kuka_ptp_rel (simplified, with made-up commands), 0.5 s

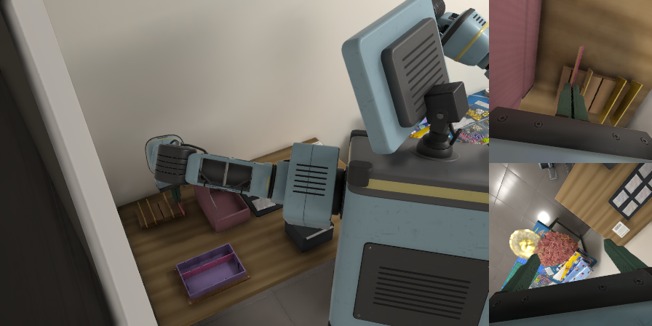R joints 131 1 -76 60 -75 113 -115, 485 10 456, 0 0 -100, 0 100 0, 110. L joints 53 101 -73 78 109 -58 15, 245 729 66, 0 0 -100, -66 75 0, 1. Torso joints 476. Base. Camera -695 190 1075, 74 22 -63, 25 -97 -5

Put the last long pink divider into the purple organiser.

R: PTP_REL {A1 -0.18, A2 -0.02, A3 -0.09, A4 -0.10, A5 -0.05, A6 -0.08, A7 -0.12}
L: PTP_REL {A1 1.31, A2 12.96, A3 -8.51, A4 14.53, A5 3.43, A6 7.10, A7 17.10}
L: GRIP(0.3)
